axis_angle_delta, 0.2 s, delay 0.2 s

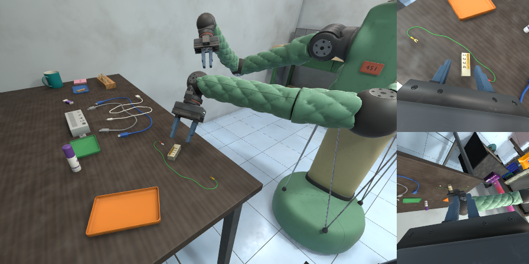R 550 -556 242, 45 54 -71, -67 73 13, 18. L 827 -401 64, 63 24 -74, 37 -93 1, 55. Camera 1161 52 454, -57 -61 -55, -74 67 1

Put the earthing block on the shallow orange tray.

right position: 0.2 0.1 0.1; rotation: -0.38 0.39 0.83 0.4
left position: 0.0 -0.8 -0.3; rotation: 0.19 0.47 0.86 1.4
